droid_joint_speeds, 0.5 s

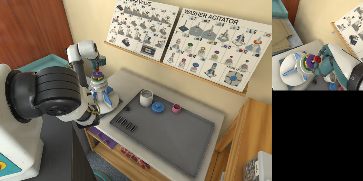R joints 21 4 118 -8 -104 16, 473 -284 283, -1 0 -100, 94 -35 -1, 14, tips 17 26 107, 17 66 108, 6 45 64, -10 42 58, -22 41 52. Torso joints 426. Base. Camera -299 -286 820, 70 -22 -68, -27 -96 3

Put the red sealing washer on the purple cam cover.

[-0.04, -0.01, 0.01, -0.02, 0.04, 0.00, 1.00, 0.000, 0.000, 0.000, 0.000, 0.000, 0.000, 0.000, 0.000, 0.000, 0.000, 0.000, 0.000, 0.000, 0.000, 0.000, 0.000, 0.000, 0.000, 0.000]
